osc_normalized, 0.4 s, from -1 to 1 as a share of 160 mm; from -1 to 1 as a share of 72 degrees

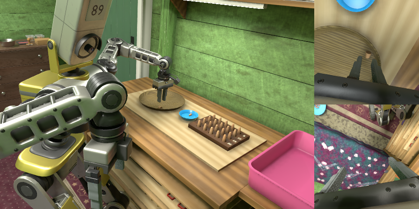R 318 -347 254, 0 0 -100, 0 100 0, 110. L 259 494 78, -3 2 -100, -58 -81 0, 25. Base. Camera 487 -716 636, -18 88 -43, 97 23 6

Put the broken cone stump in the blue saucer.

[0.000, 0.000, 0.000, 0.000, 0.000, 0.000, -1.00, -0.049, 0.014, -0.065, -0.001, -0.002, -0.025, 0.55, 0.000, 0.000, 0.000]
